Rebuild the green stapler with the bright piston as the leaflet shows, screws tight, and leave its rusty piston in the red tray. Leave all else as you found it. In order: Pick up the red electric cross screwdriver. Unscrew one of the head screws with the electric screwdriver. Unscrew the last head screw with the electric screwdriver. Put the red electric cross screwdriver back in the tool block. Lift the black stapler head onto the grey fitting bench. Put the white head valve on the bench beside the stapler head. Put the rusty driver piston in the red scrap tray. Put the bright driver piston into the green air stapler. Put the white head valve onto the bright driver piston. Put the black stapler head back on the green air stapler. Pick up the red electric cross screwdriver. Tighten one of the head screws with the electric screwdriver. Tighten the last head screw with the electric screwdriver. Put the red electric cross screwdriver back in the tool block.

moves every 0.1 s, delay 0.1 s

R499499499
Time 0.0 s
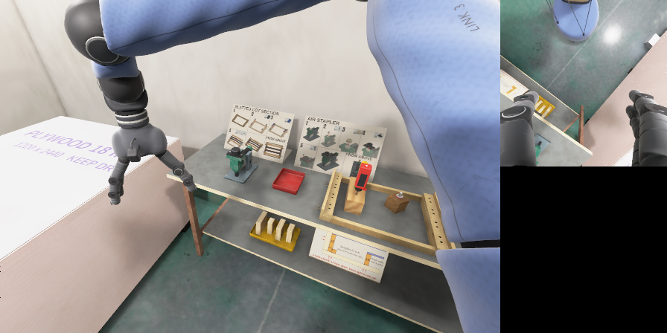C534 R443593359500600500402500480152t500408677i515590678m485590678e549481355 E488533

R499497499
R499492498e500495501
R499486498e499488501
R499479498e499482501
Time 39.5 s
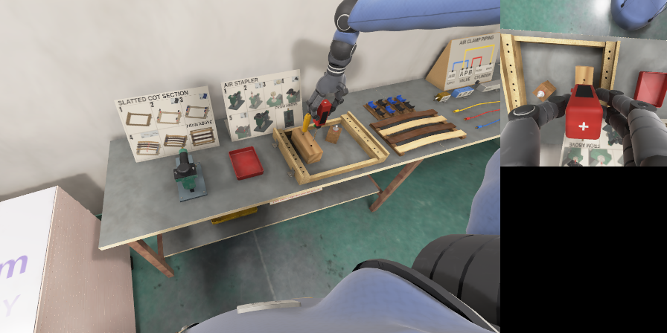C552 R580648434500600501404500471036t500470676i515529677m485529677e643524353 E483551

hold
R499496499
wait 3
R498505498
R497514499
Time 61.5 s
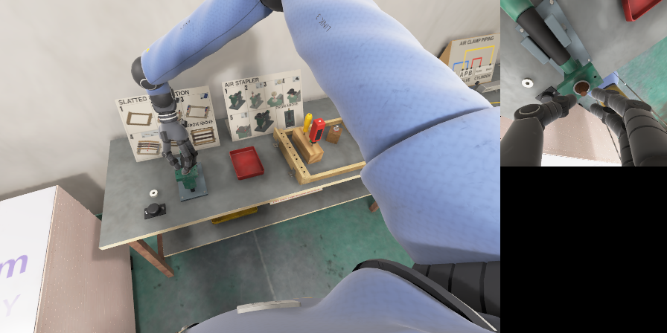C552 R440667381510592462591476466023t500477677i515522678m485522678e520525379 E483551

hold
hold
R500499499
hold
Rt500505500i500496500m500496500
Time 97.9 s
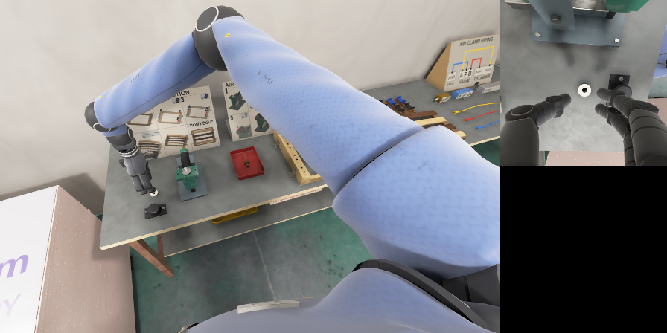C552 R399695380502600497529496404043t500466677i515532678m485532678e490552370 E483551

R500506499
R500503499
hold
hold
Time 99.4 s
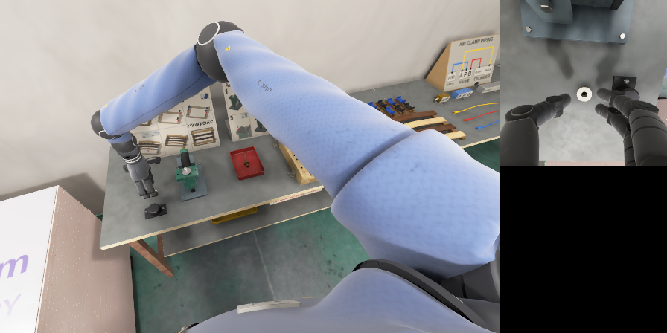C552 R399703380501600497529497404043t500466677i515532678m485532678e490557370 E483551

R500516499
R499510499t500504500i500495500m500496500
R500506498t500512500i500489500m500489500
R500504498t500506499i500495499m500495499
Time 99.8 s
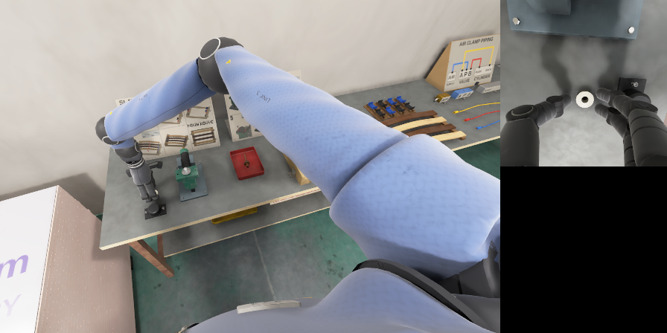C552 R399709380501600497529497404038t500469677i515529678m485530678e490565369 E483551

Rt500502500i500497500m500498500
Rt500502499i500498499m500498499
Rt500513496i500490497m500490497
Rt500522492i500483495m500483495
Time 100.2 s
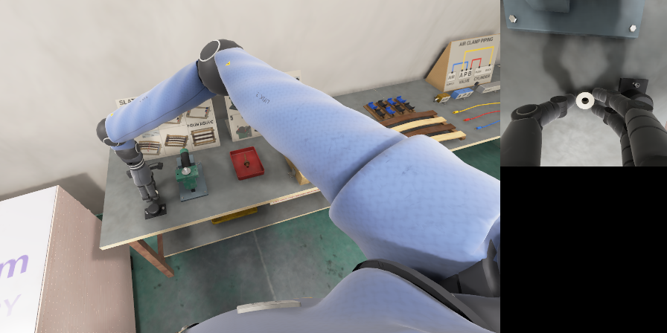C552 R399710380501600497529497404026t500475676i515523678m485524677e490566369 E483551

R500499499t500523491i500482494m500482494
Rt500520491
Rt500518493i500485495m500485495
Rt500512496i500490497m500489497
Rt500511496i500492497m500490497
Rt500510497i500492498m500491498
R500498499t500510497
R500491499t500509497i500493498m500492498
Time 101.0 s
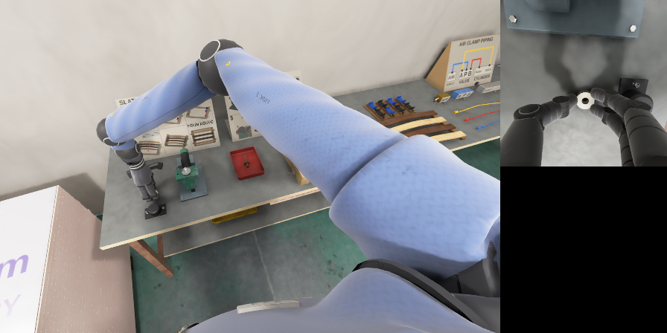C552 R399710380501600497529497404022t500478676i515521677m485523677e490566369 E483551

R500481499
R500466499t500508497i500494498m500493498
R500454499
R501447499
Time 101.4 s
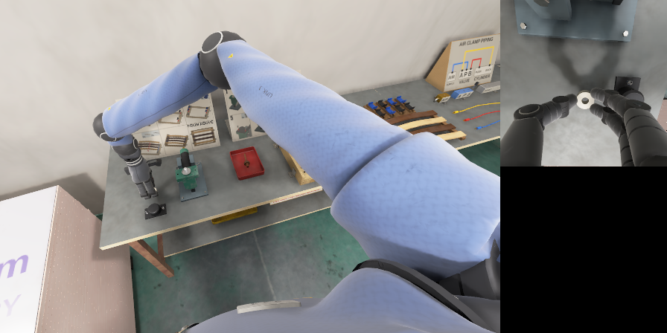C552 R399702380501600497529497404022t500478676i515521678m485522678e492560370 E483551

R503445499t500509497i500493498e508463504
R505444499t500510496m500491497
R510445500t500511496i500492497
R520449501i500491497m500490497
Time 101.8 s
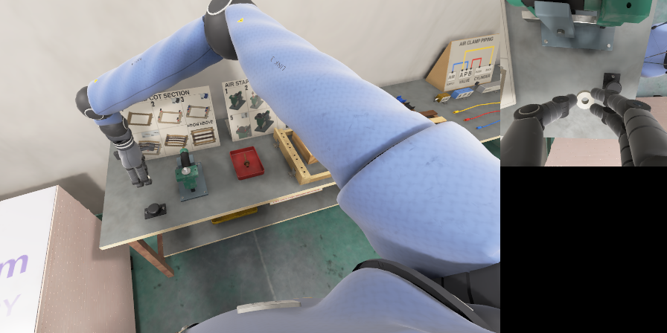C552 R400679380501600498529498404022t500478676i515521678m485522678e497544373 E483551

R530455502
R542469502
R551484503e546484514
R555494504e550490514
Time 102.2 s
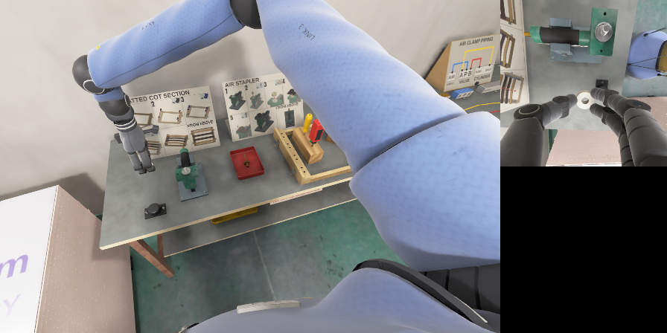C552 R412661381501600498529498404022t500478676i515521678m485522678e511531377 E483551

R554498503e548495512
R549501502e544499510
R539503502e534500507
R524507500
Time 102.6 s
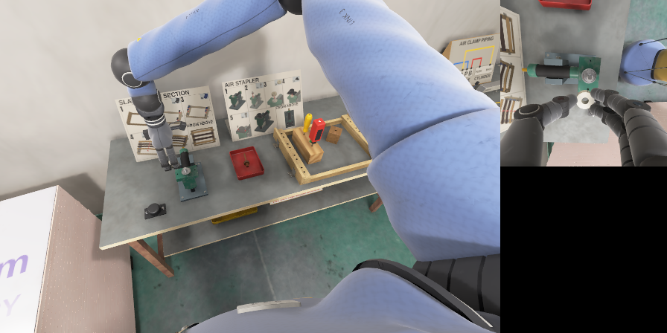C552 R434660382500600498529498404022t500478676i515521678m485522678e532527382 E483551

R511510499
R503509499
R500506500
hold
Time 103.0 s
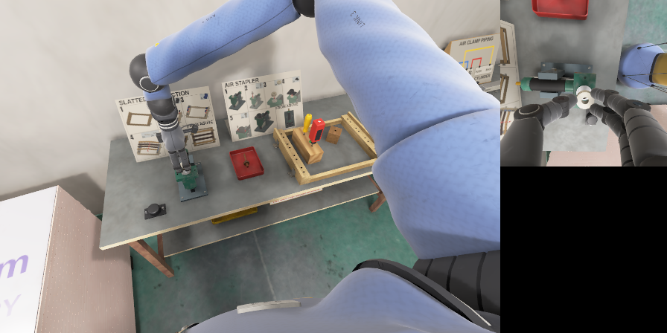C552 R441664382501600497529497404022t500478676i515521678m485522678e537529384 E483551

hold
hold
R500500498
R500503498
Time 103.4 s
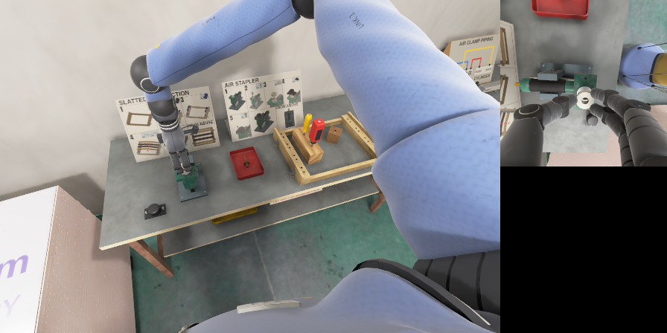C552 R442665383501600497529497404022t500478676i515521678m485522678e537530384 E483551

R499505498
R499505498
R500504498
R500504499
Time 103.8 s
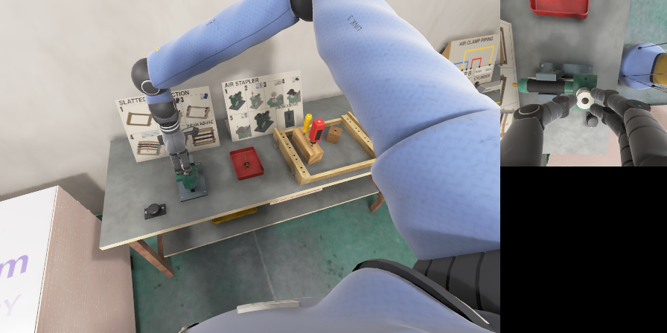C552 R442667382501600497529497404022t500478676i515521678m485522678e537531384 E483551

R499504499
R499504499
R499504498
R499504498
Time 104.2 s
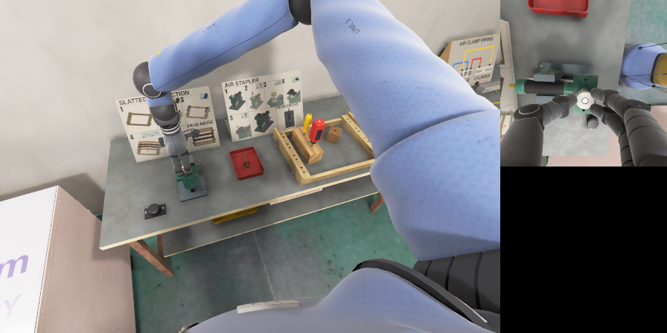C552 R442669382501600497529497404022t500478676i515521678m485522678e536533384 E483551

R499502499
R500500499
hold
hold
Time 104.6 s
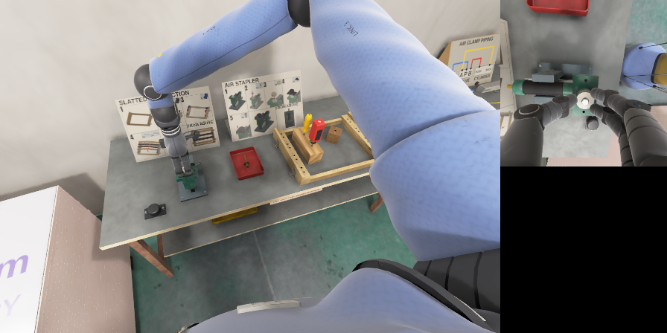C552 R442671382501600497529497404022t500478676i515521678m485522678e536534384 E483551

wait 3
R499499498t500508498i500494499m500493498
Rt500503499i500498499m500498499
R499498498t500499500i500501500m500501500
Rt500498500i500502500m500502500
R499497499t500497500i500503500m500503500
R499491499t500496500i500504500m500504500
R499483498t500496500i500504500
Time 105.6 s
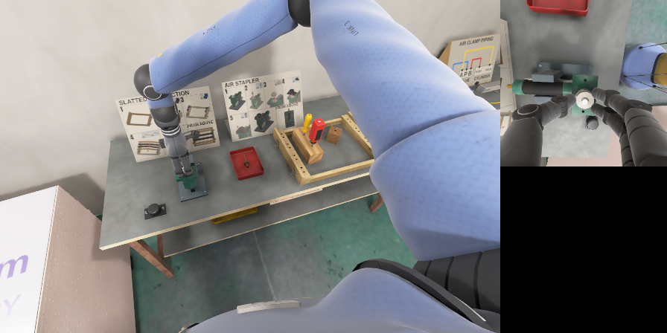C552 R442670382501600497529497404027t500475676i515523678m485525678e536533384 E483551

R495477495t500489500i500512500m500511500
R489477491t500488500i500513500m500512500e491486496
R475483483500500500500
R462491475501500500500t500495500
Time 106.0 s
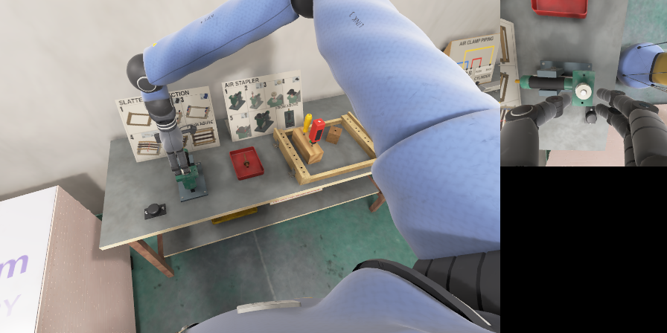C552 R439662381501600497529497404048t500464676i515534678m485534678e535528383 E483551

R456497470
R455499469501500500500
R456503470e459507489
R459510471501499501500e456511487
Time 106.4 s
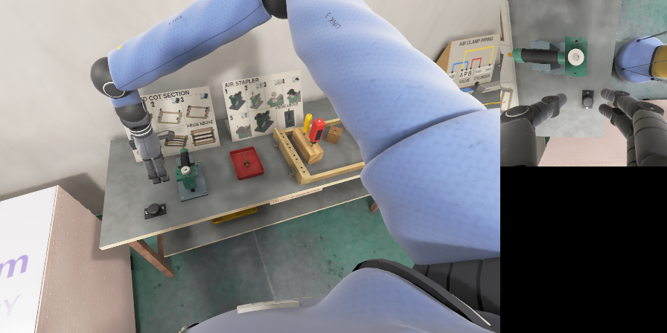C552 R423660370501600498529498404057t500460676i515539678m485539678e520529380 E483551

R466524476
R474538482501500501500
R484548489
R492549494501500501500
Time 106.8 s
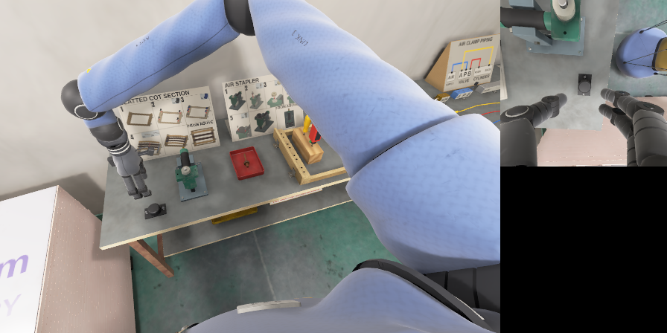C552 R408670361501600499529499404057t500460676i515539678m485539678e504537376 E483551

R497544497e491531498
R500537499e494525499
R500525498
R500517499
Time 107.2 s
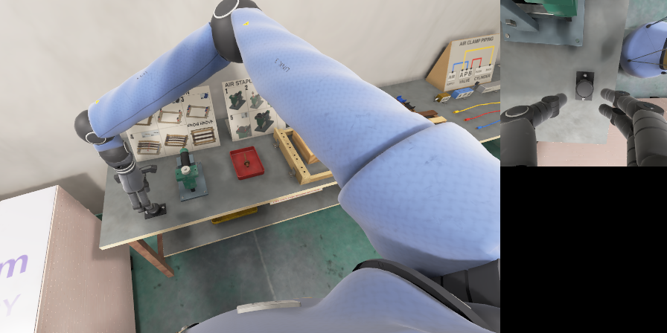C552 R406689359500600499529499404057t500460676i515539678m485539678e498549374 E483551

R500510499
R500506499
hold
R500500499
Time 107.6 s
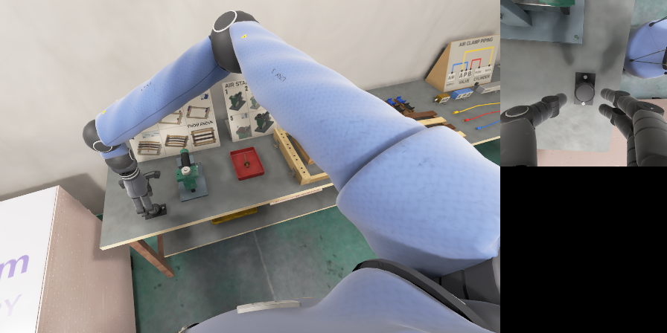C552 R406695359500600500529500404057t500460676i515539678m485539678e498554374 E483551

hold
hold
R499506498
R499513498
R499520498
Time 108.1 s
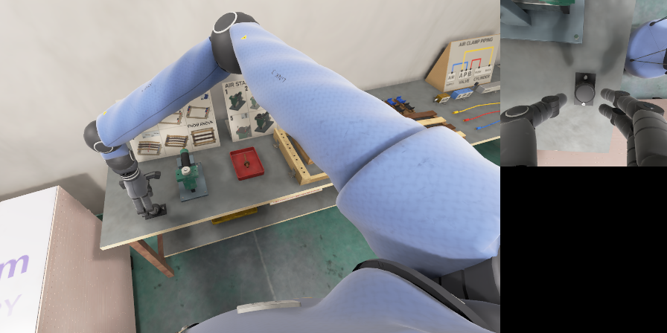C552 R406697359500600500529500404057t500460676i515539678m485539678e497555374 E483551

R500522499
R500519498
R500512499t500504500i500496500m500496500
R500507499t500511500i500489500m500489500
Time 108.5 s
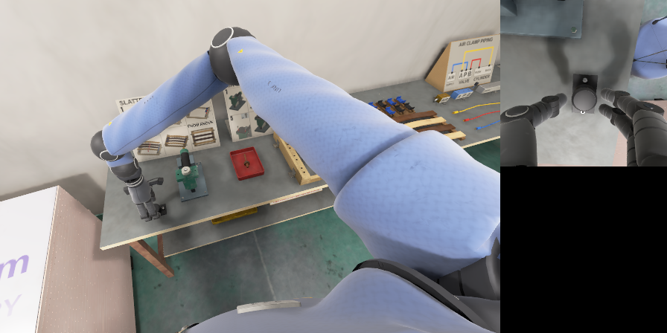C552 R406705359500600500529500404057t500460676i515539678m485539678e496562373 E483551

R500505499t500506499i500495499m500495499
Rt500502500i500498500m500498500
Rt500502500i500498500m500498500
Rt500513497i500490498m500490498
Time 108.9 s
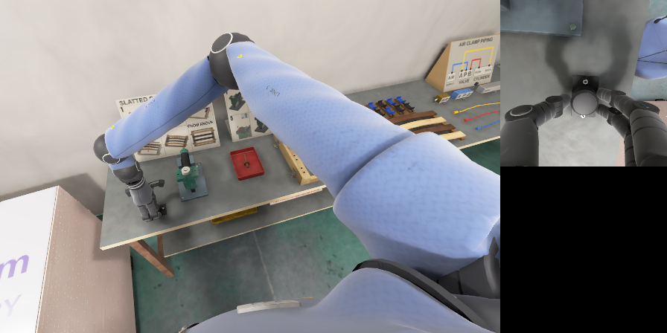C552 R406708359500600500529500404044t500466676i515532678m485533678e496564372 E483551

Rt500523493i500483496m500482496
Rt500525491i500481494m500480494
Rt500522492i500483495m500482495
Rt500521493
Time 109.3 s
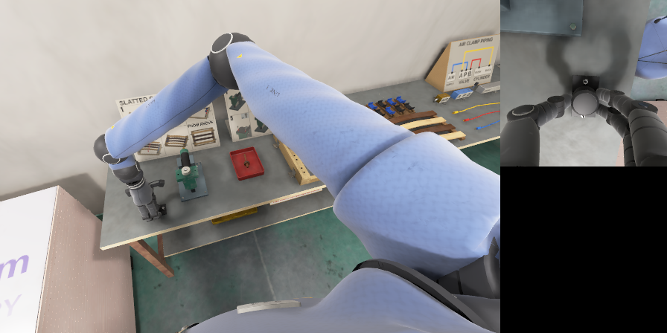C552 R406708359500600500529500404038t500470676i515530678m485531678e496564372 E483551

Rt500519494i500485496m500484496
Rt500518494m500485496
Rt500517495i500486496
Rt500516495m500486496
R500494499i500487497
R500485499
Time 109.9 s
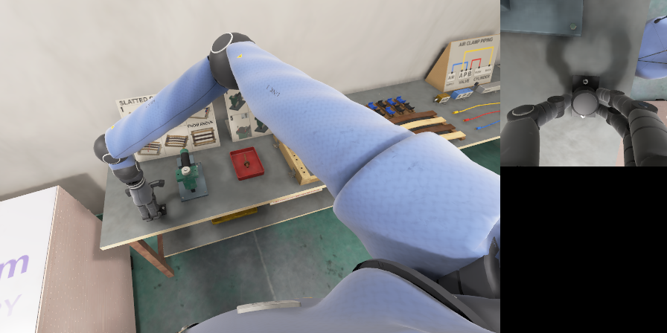C552 R406708359500600500529500404039t500469676i515530678m485531678e496564372 E483551

R500471499t500515496m500487497e502481503
R500458498e504470503
R500448498i500488497
R500442500
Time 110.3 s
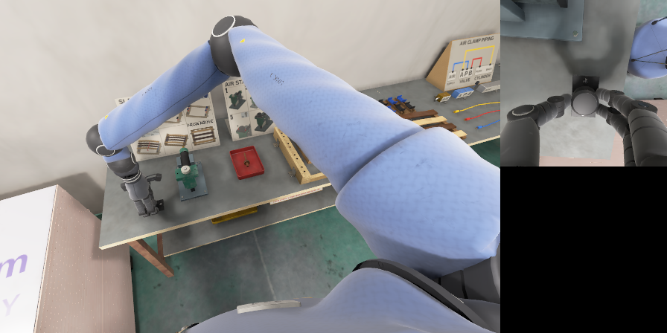C552 R406697358500600500529500404039t500469676i515530678m485530678e498554373 E483551

R502445500
R505443503
R512446508t500514496i500489497m500488497e517464503
R521451513e526463505
